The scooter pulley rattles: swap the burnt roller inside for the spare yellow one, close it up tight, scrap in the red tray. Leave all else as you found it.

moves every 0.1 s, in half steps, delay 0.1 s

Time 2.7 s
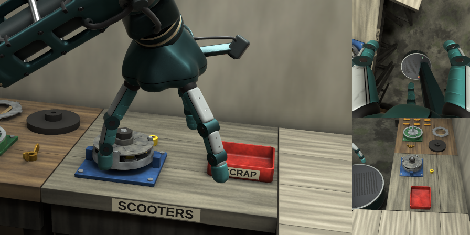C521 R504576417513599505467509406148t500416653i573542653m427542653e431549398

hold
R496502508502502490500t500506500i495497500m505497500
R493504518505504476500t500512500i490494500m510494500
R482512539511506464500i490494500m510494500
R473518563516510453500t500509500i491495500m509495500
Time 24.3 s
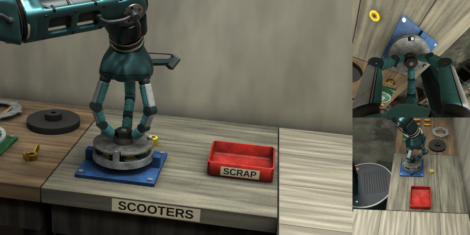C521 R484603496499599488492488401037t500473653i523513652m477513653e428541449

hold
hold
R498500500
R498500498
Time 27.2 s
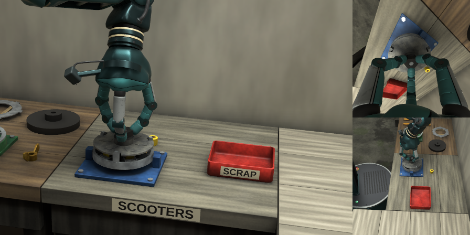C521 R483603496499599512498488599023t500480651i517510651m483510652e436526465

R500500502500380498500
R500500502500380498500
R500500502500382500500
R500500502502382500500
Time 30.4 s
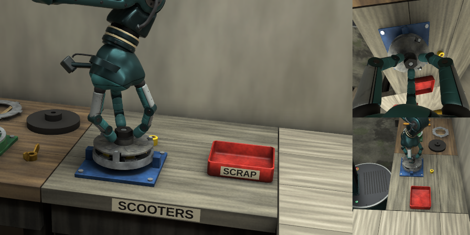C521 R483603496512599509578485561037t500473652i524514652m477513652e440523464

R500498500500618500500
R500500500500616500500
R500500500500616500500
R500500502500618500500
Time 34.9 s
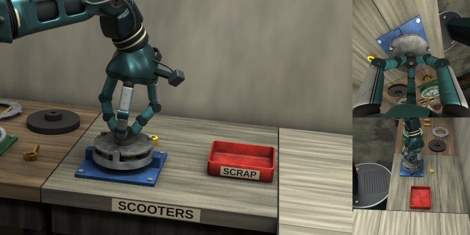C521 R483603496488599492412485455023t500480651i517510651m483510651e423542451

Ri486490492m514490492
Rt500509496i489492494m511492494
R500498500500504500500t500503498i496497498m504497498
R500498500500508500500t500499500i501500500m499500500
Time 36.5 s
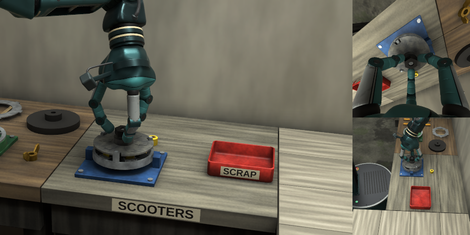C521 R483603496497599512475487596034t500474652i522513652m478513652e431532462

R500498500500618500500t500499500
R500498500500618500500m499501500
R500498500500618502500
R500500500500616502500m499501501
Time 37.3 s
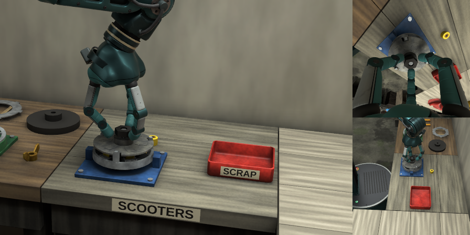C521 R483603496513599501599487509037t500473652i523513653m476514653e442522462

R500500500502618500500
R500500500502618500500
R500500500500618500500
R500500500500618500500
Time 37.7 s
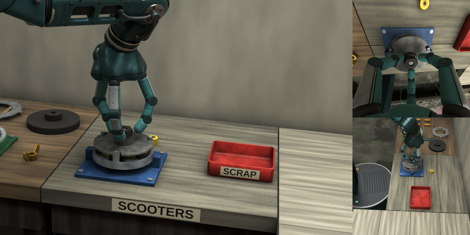C521 R483603496509599491571487430037t500473652i523513653m476514653e436532454

R500500500502618500500
R500500500502608500500
R500500502500568500500
R498500502500526500500
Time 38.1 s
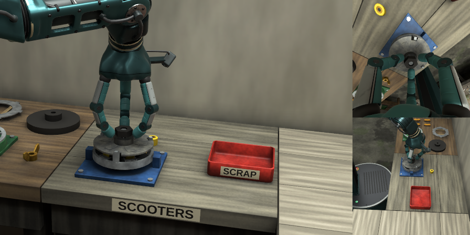C521 R483603496500599488499488401037t500473652i523513653m476514653e429540450

hold
hold
R500500498500496500500t500502500i497498500m503498500
R500500498500492500500t500508500i493496500m508495500
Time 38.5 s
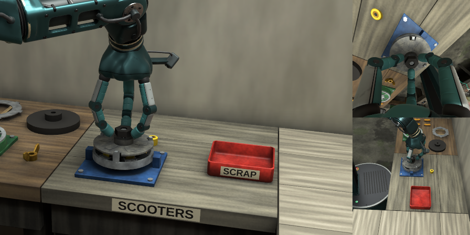C521 R483603496499599488494488401037t500473652i523513653m476514653e428541449

R500500500500490500500t500504500i498499499m503498499
R498500500500482500500t500505498i493496497m507496497
R498500500500446500500t500509496i487492493m513493493
R498500500500406500500t500508497i488493495m511494495
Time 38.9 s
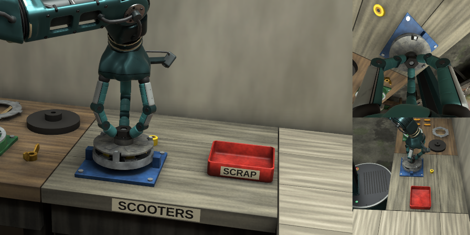C521 R483603496501599488507488401026t500478652i519511652m482510652e428540449

R498498500500386500500t500509497i487493495m511494495
R500498500500382500500t500510496i486492493m513493494
R500498500500382500500t500511495i484491492m514492493
R500498500500382500500t500513495i483490491m516490492
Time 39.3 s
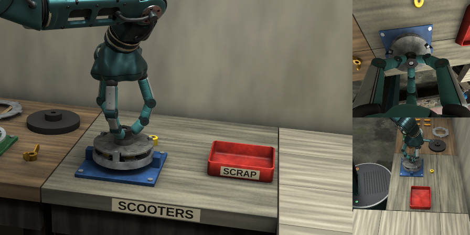C521 R483603496510599492577488438024t500479651i518510652m483510651e435534453

R500500500500382500500t500513494i482489490m517490491
R500498500500382500500
R500498500498380500500
R500500500498380498500
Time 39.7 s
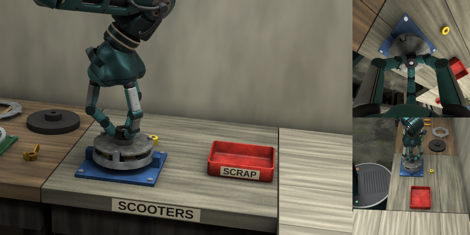C521 R483603496512599503598488518023t500480651i518510652m483510651e441524460

R500498500500380498500
R500498500500382498500
R500500502498382498500
R502500502498380498500
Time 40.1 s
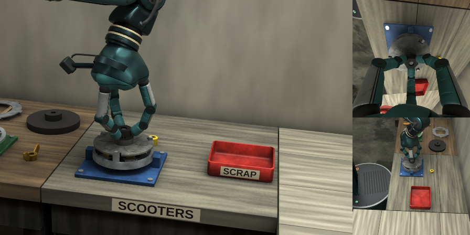C521 R483603496506599511549487586023t500480651i517510652m483510651e440522465

R500500502500380498500
R500500502500380498500
R500500502500380498500
R500500502500380498500
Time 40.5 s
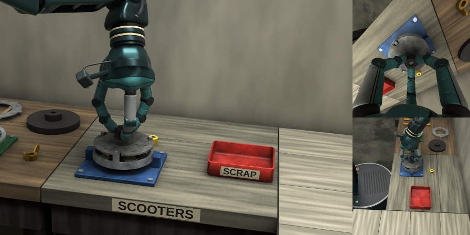C521 R483603496494599511466487593023t500480651i517510652m483510651e433530463

R500500502502382498500
R500500502502380498500
R498500502502380498500
R498500502502380498500
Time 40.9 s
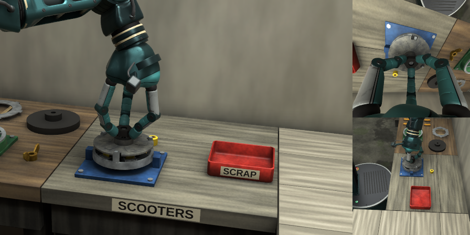C521 R483603496487599503407487534023t500480651i517510652m483510651e426538457

R498500502502380498500
R498500502502390498500
R500498502504430498500
hold
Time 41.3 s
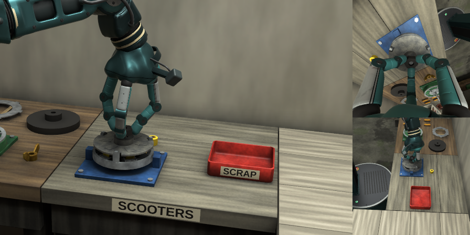C521 R483603496489599493411487456023t500480651i517510652m483510651e422543451

R500500500502496500500t500511495i485490492m513491493
Rt500509497i488492494m511492495
Rt500506497i491494495m508494496
R500498500500504500500t500502499i497498499m503498499
R500498500500506500500t500499500i501500500m500500499
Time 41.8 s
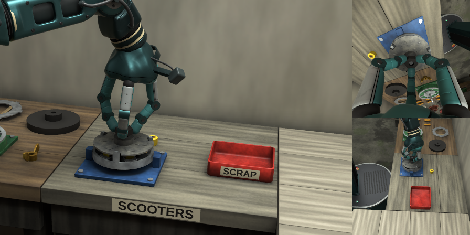C521 R483603496489599494413488452024t500479652i518510652m483510652e422543450

R500498500500508500500t500499500m499500500
R500498500500518500500t500498500i501501500m499501500
R500500500500554500500t500498500i502501500m498501500
R500500498500594500500t500497500i503502500m497502500
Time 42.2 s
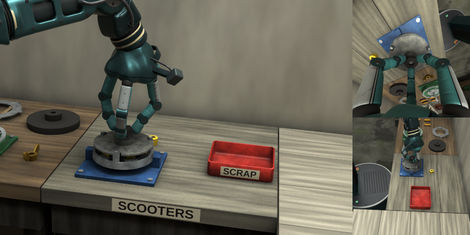C521 R483602496488599495408487463028t500477652i519511652m481511652e422543451

R500500498500614500500i502501500m498501500
R500500500500618500500t500499500i502501500m498501500
R500500500500618500500
R500500500498618500500m499501500
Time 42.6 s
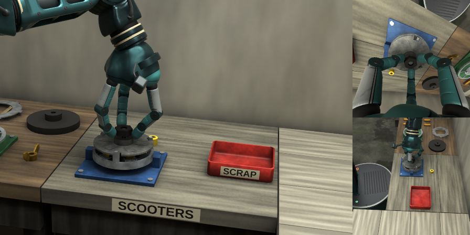C521 R483603496488599506410487542033t500474652i522513652m479512652e424540455

R498500500498618500500t500499500i501501500
R498498502500618500500m498501500
R498498500500620500500
R500498500500618500500
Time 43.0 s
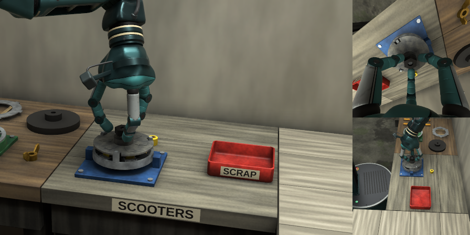C521 R483603496497599512474487596036t500474652i523513652m477513652e431532462

R500500500500618500500
R500500500500618500500
R500498500500618500500i501500500
R500498500500618502500
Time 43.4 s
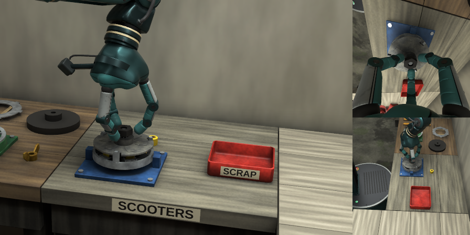C521 R483603496507599511557487581037t500473652i523513652m476514652e439523465

R500500498500618502500
R500500500500618500500
R500500500500620500500
R500500502502618500500
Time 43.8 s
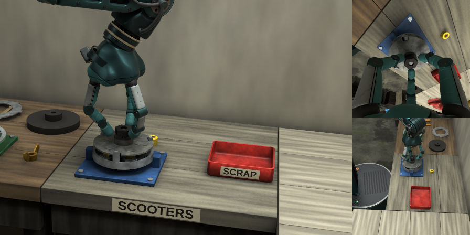C521 R483602496513599501599487509037t500473652i524514652m476514652e442523462

R500500500502618500500
R500500500500618500500
R500500500500618500500
R500500500502618500500
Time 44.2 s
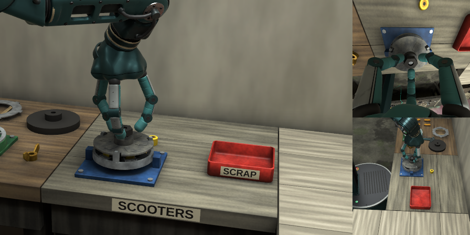C521 R483602496509599491571487430037t500473652i524514652m476514652e436532454

R500500500502618500500
R500500500500610500500
R498500500500570500500
R498500500502526500500
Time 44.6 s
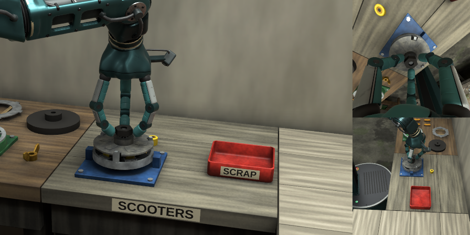C521 R483602496500599487498487401037t500473652i524514652m476514652e429540450

hold
R500502500
Rt500501500i498499500m502499500
R498500500498496500500t500507500i493496500m506496500
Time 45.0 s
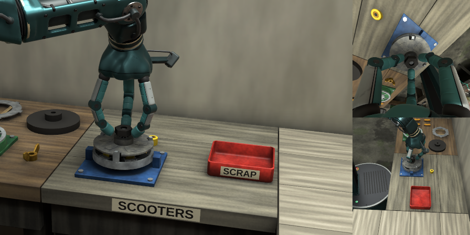C521 R483602496499599488494488401037t500473652i524514652m476514652e427541449

R500500500498492500500t500511500i490494500m509495500
R500500500500490500500t500502500i496498499m503498499
R500500500500484500500t500506497i489494494m510494495
R498502498500446500500t500512493i482490489m517490490
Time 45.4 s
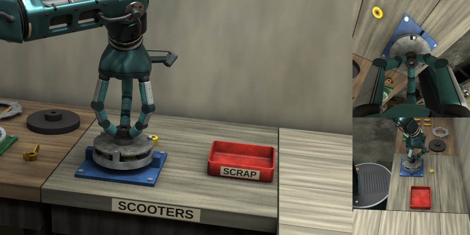C521 R483602496500599488499488401026t500479653i519511653m481511652e428540449

R498500500500406500500t500514493i481489489
R498498500500386500500i482490490
R498498500500384500500t500514493i480488488m518489489
R498498500500384500500t500516492i478487486m521488487
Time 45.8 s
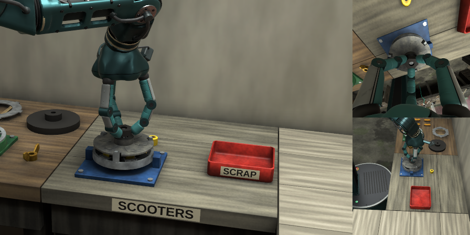C521 R483603496508599490561487422023t500480651i518510652m483510651e433536452

R500498500500382500500t500518491i476486485m522487486
R500498500500382502500
R500498500500384500500t500517491
R500498500500384500500
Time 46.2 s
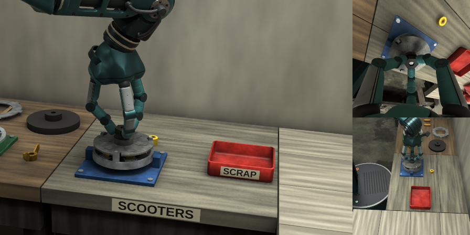C521 R483603496512599500599488495023t500480651i517510651m483510651e440527458

R500498500498382500500
R500498500498382498500
R502498500500382498500
R502500500500382500500
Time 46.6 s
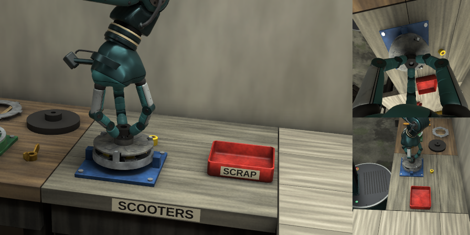C521 R483602496508599509568488572023t500480651i517510651m483510651e442520465

R502500502500382498500
R502500502500382498500
R500500502500382498500
R500500502500382498500
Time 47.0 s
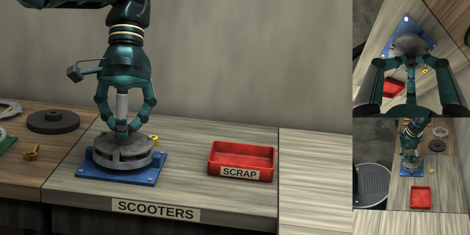C521 R483602496498599512490488599023t500480651i517510651m483510651e435527464

R500502502502382498500
R500500504502382498500
R500500504502382498500
R498500504502382498500
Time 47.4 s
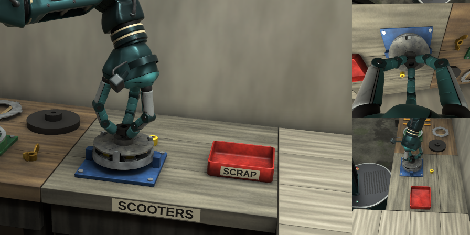C521 R483602496489599506419487557023t500480651i517510651m483510651e427536459

R498500504502382498500
R498500504502382500500
R500500502502390500500i477486485
R500498502504430498500t500518491i477486485m521487487
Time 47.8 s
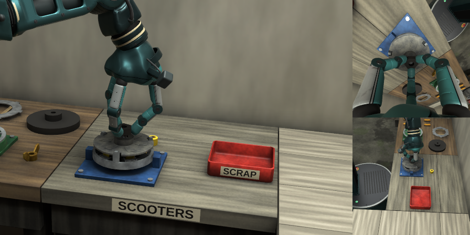C521 R483602496487599495404486476023t500480651i517510651m483510651e423542453

R498494502504474498500i478485485m521487487
Rt500515493i480487488m519488489
Rt500511495i485489491m514491492
Rt500513494i484489490m515490491
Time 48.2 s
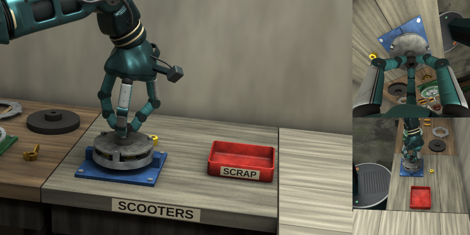C521 R483602496489599494411488456023t500480651i517510651m483510651e422543451

Rt500512494i485489491m514491492
Ri485489491m514491492
Ri485489491m514491492
R500498502t500512495i485489491m514491493
Ri485489491m514491493
Ri485489491m514491492
Ri485489491m514490492
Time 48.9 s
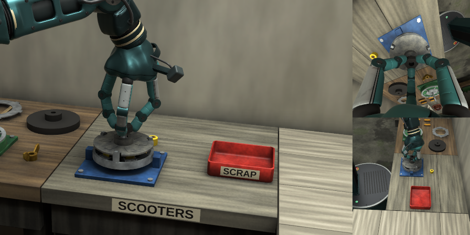C521 R483601496489599495411488457023t500480651i518510651m483510651e422543450

Rt500512494i485489491m514490492
Ri485489491m514490492
R500492502t500515493i482487489m517488490
R500482502t500515492i481486488m518488489
R510472496500506500500i481486488m518488489
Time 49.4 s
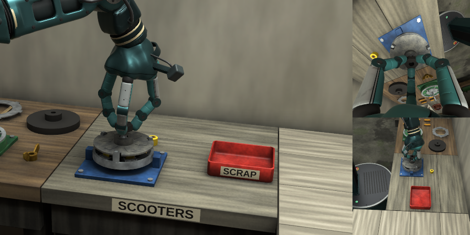C521 R483600497489599495411488457023t500480651i517510651m483510651e422543451

R529470485500520498500i481486488m518488489
R553464476500536494500i481486488m518488489
R573456467500550492500i481486488m518488489
R587448462502558488500i481486488m518488489
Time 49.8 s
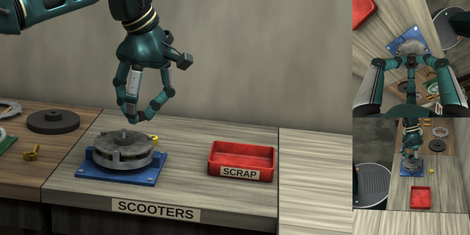C521 R491593493491600497404491474023t500480651i517510651m483510651e425541451

R588446460502560488500t500516492i479485487m520487488
R577452465500554490500t500519490i476483484m523485485
R561462472500544492500t500521489i474482481m525484483
R539476482500528494500t500520489i475483482m524484484
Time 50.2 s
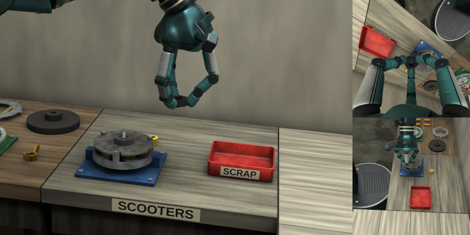C521 R509583485498600500401498515022t500480651i517510651m483510651e436533453

R518490491t500515493i481486488m518488489
Ri481486488m518488489
R498500500i481486488m518488489
Ri481486488m518488489
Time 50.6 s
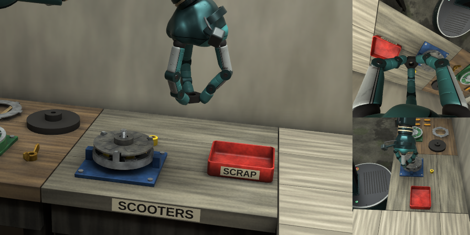C521 R513581484500600500403500523023t500480651i517510651m483510651e439530454

R500502500i481486488m518488489
R500512500i481486488m518488489e500512500
R500524500i481486488m518488489e500526500
R498538500i481486488m518487489e500538500
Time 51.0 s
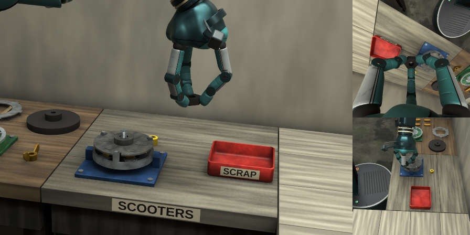C521 R513583484500600500403500523023t500480651i517510651m483510651e439531454

R500548502i482486488m518487489e500542500
R500554500i482485488m518487489e500544500
R500546500i482485488m518487489e500544500
R500542500i482485488m518487489e500544500
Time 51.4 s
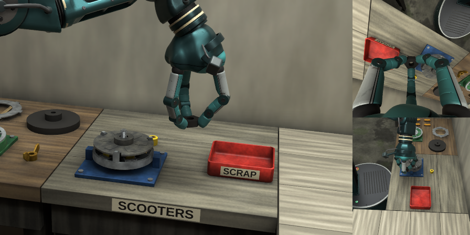C521 R513593484500600500403500523023t500480651i517510651m483510651e439540454

R500544500i482485488m518487489e500544500
R500540500i482485488m518487489e500544500
R498540500i482485488m518487489e500544500
R498542500i482485488m518487489e500544500
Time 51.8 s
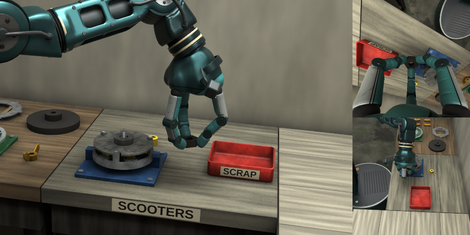C521 R513602484500600500403500523023t500480651i517510651m483510651e439549454

R500544500i482485488m518487489e500542500
R500542500i482485488m518487489e500542500
R500540500i482485488m518487489e500542500
R500540500i482485488m518487489e500542500
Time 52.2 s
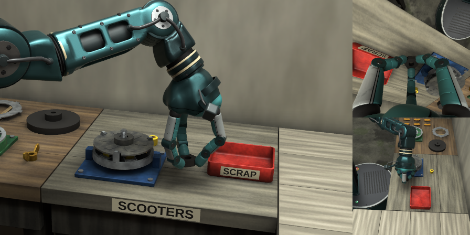C521 R512612484500600500403500523023t500480651i517510651m483510651e439558454

R500536500i482485488m518487489e500542500
R500526500t500516492i482485488m518487489e500538500
Ri482485488m518487489e500522500
Ri482485488m517487489
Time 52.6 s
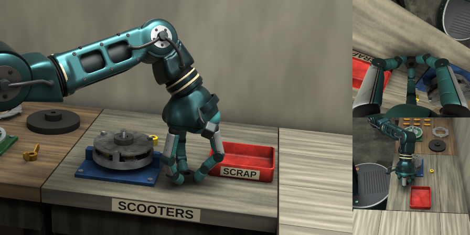C521 R513618484500600500403500523023t500480651i517510651m483510651e439567454

Ri482485488m517487489
R498502498500502500500i482485488m517487489
Ri482485488m517487489
R500502500t500513493i484487490m515489491
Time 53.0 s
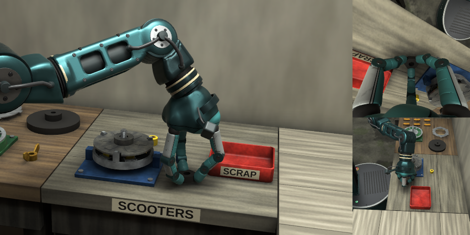C521 R512618484500600500403500524023t500480651i517510651m483510651e439568454

R500502500t500506498i493494497m507495497
R500504500t500499500i501500500m499500500
R500496500t500499500
R498482500t500498500i501501500m499501500
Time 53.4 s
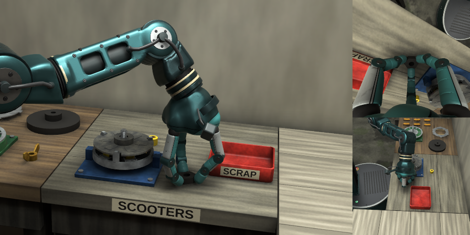C521 R513619484500600500403500524026t500479651i518511652m482511651e439568454

R492460504500496500500t500498500i501501500m499501500
R480440509500490500500t500496500i504502500m496502500
R455428520500478500500t500493500i507504500m493504500
R427428531500464500500t500493501m493504501
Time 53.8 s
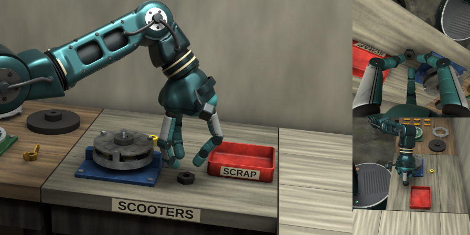C521 R510609485500600500402500519032t500475651i521512652m479512651e439568454

R408446540500454500500
R398468544500450502500i503501501
R409498538498456502500t500499500
R431526529498468502500t500499500
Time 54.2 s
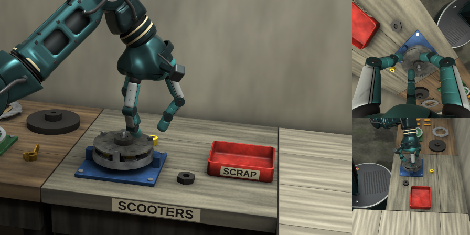C521 R490599493501600500401501486044t500470652i526515652m474515652e430574455

R461540518500482502500
R484538507
R498524500
hold
